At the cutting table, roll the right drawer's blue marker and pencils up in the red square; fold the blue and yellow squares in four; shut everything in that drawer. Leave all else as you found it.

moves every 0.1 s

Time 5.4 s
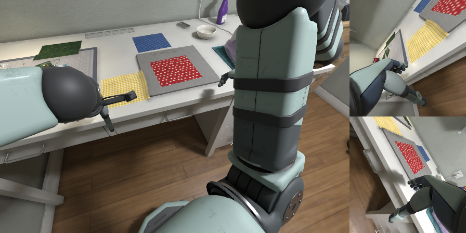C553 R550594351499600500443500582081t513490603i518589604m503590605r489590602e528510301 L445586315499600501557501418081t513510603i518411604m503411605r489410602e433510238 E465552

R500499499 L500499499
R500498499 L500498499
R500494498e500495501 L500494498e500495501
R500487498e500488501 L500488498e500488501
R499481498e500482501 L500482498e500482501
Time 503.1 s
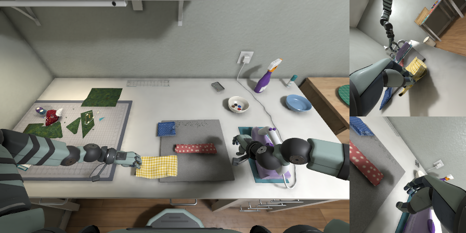C552 R565646317500600508500492600033t512516604i518563605m503562605r489562602e620566259 L457662304538592501408538497000t512466606i519458605m503459606r489462602e391567285 E500552

hold
hold
hold
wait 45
L498497499500500501500
L497494499500500502500e497494496
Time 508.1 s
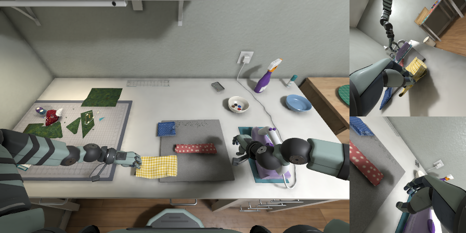C552 R565646317500600508500492600033t512516604i518563605m503562605r489562602e620566259 L456662304538593501408538497000t512466606i519458605m503459606r489462602e391566284 E500552

L500491500500500503500
L505489500500500505500
L509488499500500506500
L512487499500500506500
L513487500500500506500
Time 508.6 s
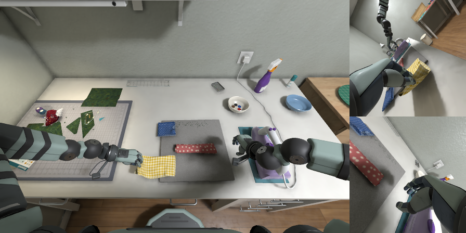C552 R565646317500600508500492600033t512516604i518563605m503562605r489562602e620566259 L459657305530595501405530497000t512465606i519458605m503459606r489462602e392559284 E500552

L512488500500500506500
L512490500500500506500
L512491500500500506500
L512492500499500506500
L512493499499500506500
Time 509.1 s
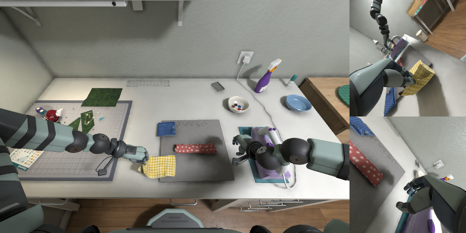C552 R565646317500600508500492600033t512516604i518563605m503562605r489562602e620566259 L465652305519598501402519497000t512465606i519458605m503459606r489462602e398551288 E500552

L511495499500500506500
L511497499500500507500
L511497500500500506500
L511497500500500506500
L510498499500500506500
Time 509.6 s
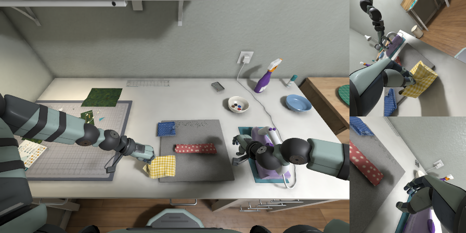C552 R565646317500600508500492600033t512516604i518563605m503562605r489562602e620566259 L471650305507600500400507497000t512465606i519458605m503459606r489462602e407545291 E500552

L510498499500500506500
L510498500500500506500
L511499500500500506500
L511500500500500506500
L511500499500500506500
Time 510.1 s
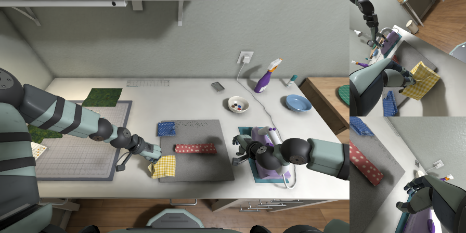C552 R565646317500600508500492600033t512516604i518563605m503562605r489562602e620566259 L476649306497600500400497497000t512465606i519458606m503459606r489462602e417541295 E500552

L510501499500500507500
L510502500500500507500
L511503500500500506500
L511504500500500506500
L511505500500500506500
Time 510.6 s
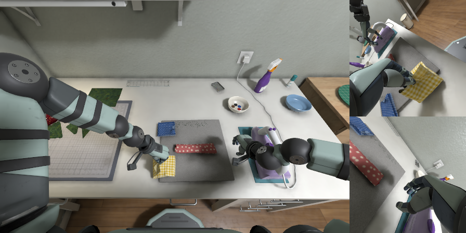C552 R565646317500600508500492600033t512516604i518563605m503562605r489562602e619566259 L482651306484599500401484497000t512465606i519458605m503459606r489462602e429539298 E500552

L511506499500500506500
L513506499500500506500
L513508500500500506500
L513510500500500506500
L512512500500500506500
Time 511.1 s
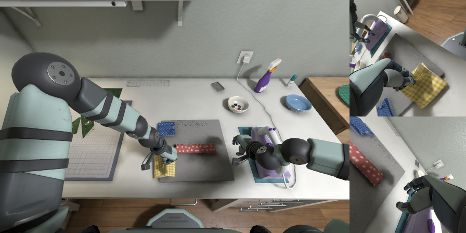C552 R564646317500600508500492600033t512516604i518563605m503562605r489562602e619566259 L488655307473596499404473497000t512465606i519458605m503459606r489462602e443541300 E500552

L511512500500500505500
L509512499500500504500
L508512499
L506512499500500502500
L504510499
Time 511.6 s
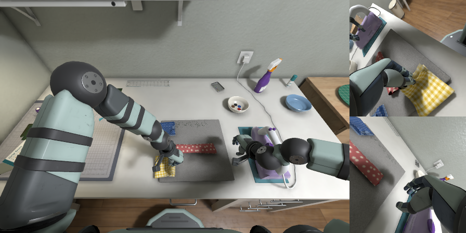C552 R564646317500600508500492600033t512516604i518563605m503562605r489562602e619566259 L493662307466594499406466497000t512465606i519458606m503459606r489462602e453546302 E500552

L503507499500500501500
L501504500
hold
hold
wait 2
L499499499
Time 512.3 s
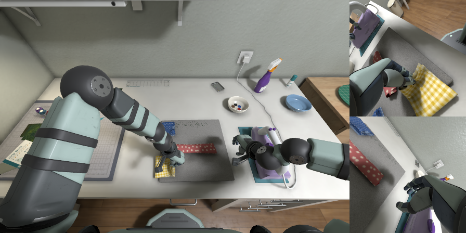C552 R564646317500600508500492600033t512516604i518563605m503562605r489562602e619566259 L494664307465594499406465497000t512465606i519458605m503459606r489462602e454548303 E500552

L498499499
hold
hold
hold
hold
hold
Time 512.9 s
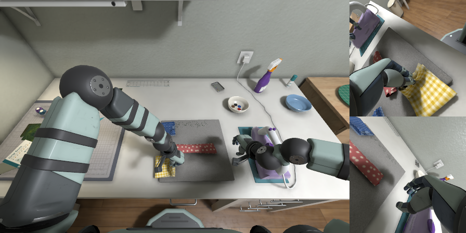C552 R564646317500600508500492600033t512516604i518563605m503562605r489562602e619566259 L494664307465594499406465497000t512465606i519458605m503459606r489462602e454548303 E500552

hold
hold
hold
hold
L497500499
L495501499
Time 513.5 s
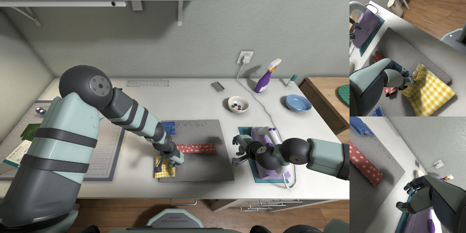C552 R564646317500600508500492600033t512516604i518563605m503562605r489562602e619566259 L494664307465594499406465497000t512465606i519458605m503459606r489462602e454548303 E500552

L495502499
L495501499t502482494m501507497
L496500499t501487495i498507497m500504497r500497500
Lt501497498i499500499m500498498r500493500
Lt501503499i499495500m500493499r500491501
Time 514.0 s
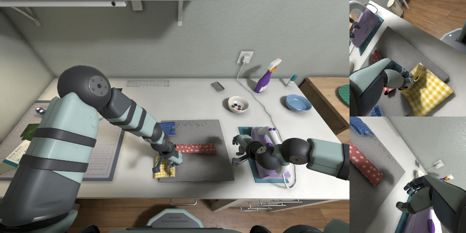C552 R564646317500600508500492600033t512516604i518563605m503562605r489562602e619566259 L492665307466594499406465497000t511467605i518459605m503458606r489458602e453548303 E500552

Lt501504499i500492500m500493499r500493500
Lt502503499i500490500m500494500r500495500
Lm500498500
Lt500501500i500498500
Lt500502500i500499500m500499500r500498500
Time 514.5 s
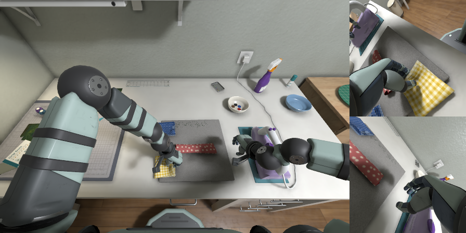C552 R564646317500600508500492600033t512516604i518563605m503562605r489562602e619566259 L492665307465594499406465497007t513470604i518450605m503451605r489452602e453548303 E500552

Lt500502500m500498500r500497500
Li500499500
hold
Lt500502500i500498500m500498500r500498500
L499499499t500503500i500497500m500497500r500497500
L499498499t500502500i500499500m500498500r500499500
